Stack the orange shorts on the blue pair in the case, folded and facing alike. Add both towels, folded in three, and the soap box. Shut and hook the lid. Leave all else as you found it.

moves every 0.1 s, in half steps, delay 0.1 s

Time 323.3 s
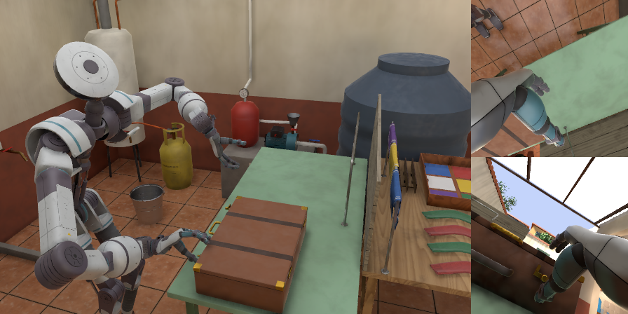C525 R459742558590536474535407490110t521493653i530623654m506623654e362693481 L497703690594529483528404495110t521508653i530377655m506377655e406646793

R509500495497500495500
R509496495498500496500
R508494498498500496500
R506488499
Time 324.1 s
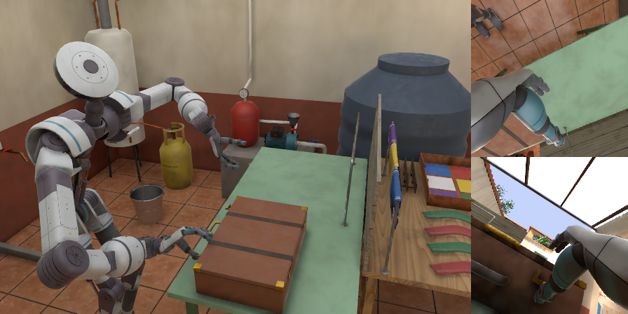C525 R462738557591533474531405491111t521492653i530623654m506623654e362693481 L497703690594529483529404495110t521508653i530377655m506377655e406646793

R502482504e508492498
R501482502e505490497
R501482502t501502501e501492497
R500482500e498492496
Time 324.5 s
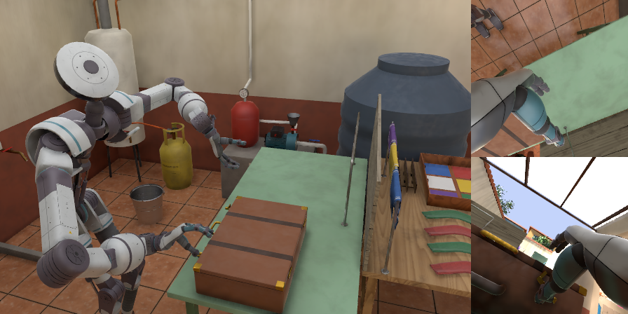C525 R462734558591533474531405491111t521491653i530623654m506623654e363691481 L497703690594529483528404495110t521508653i530377655m506377655e406646793

R499484498t501503501e498492496
R500482496
R499482494
R499484494t499502500
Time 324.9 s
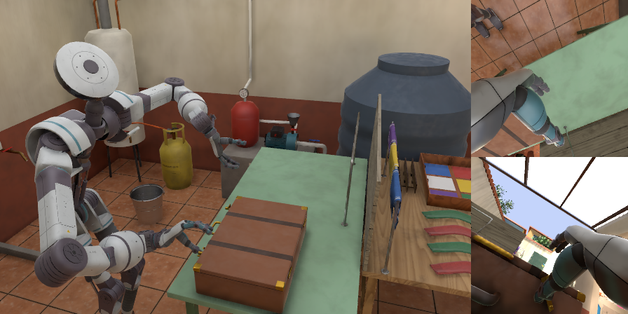C525 R462731558591533474531405491110t522493654i530623654m506623654e362689480 L497703690594529483528404495110t521508653i530377655m506377655e406646793

R498484492
R497484490
R496486488
R496488488t498500499
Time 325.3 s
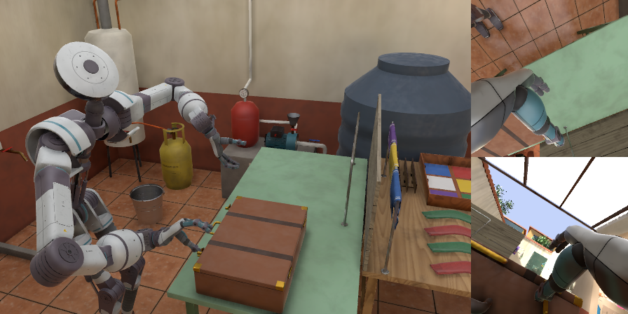C525 R462728556591533474531405491108t522494654i530623654m506623654e360687478 L497703690594529483528404495110t521508653i530377655m506377655e406646793

R495490487t498499499
R495490487
R496492488e495488494
R495494491t498499500
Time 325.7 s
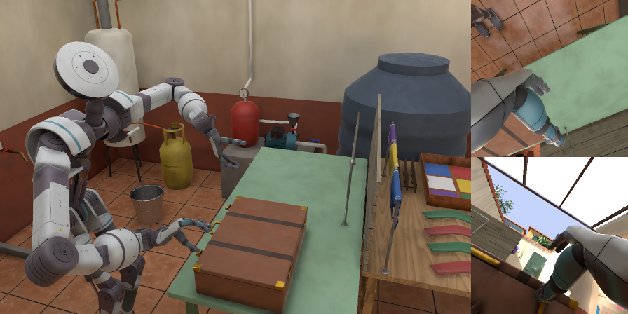C525 R461725553591533474531405491109t522493653i530623654m506623654e357684476 L497703690594529483528404495110t521508653i530377655m506377655e406646793

R497496495
hold
R501500497
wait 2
R492498506
